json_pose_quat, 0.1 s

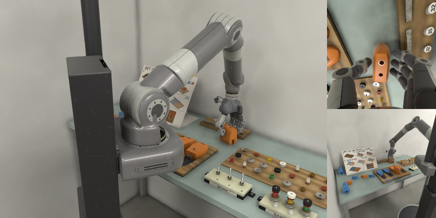R 581 349 61, 0 0 -100, 96 28 0, 53, tips 0 -39 176, 30 37 178, 0 37 178, -30 37 178. Base. Camera -142 -762 709, 30 87 -38, 95 -32 1
{"arm": {"position": [0.581, 0.349, 0.061], "rotation": [0.001, -0.602, -0.799, 0.000], "gripper": 0.053, "thumb": [0.000, -0.039, 0.176], "index": [0.030, 0.037, 0.178], "middle": [0.000, 0.037, 0.178], "ring": [-0.030, 0.037, 0.178]}, "base": [0.000, 0.000, 0.000]}

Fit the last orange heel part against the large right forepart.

{"arm": {"position": [0.581, 0.349, 0.060], "rotation": [0.001, -0.602, -0.799, -0.001], "gripper": 0.049, "thumb": [0.000, -0.035, 0.175], "index": [0.030, 0.035, 0.178], "middle": [0.000, 0.035, 0.177], "ring": [-0.030, 0.035, 0.178]}}
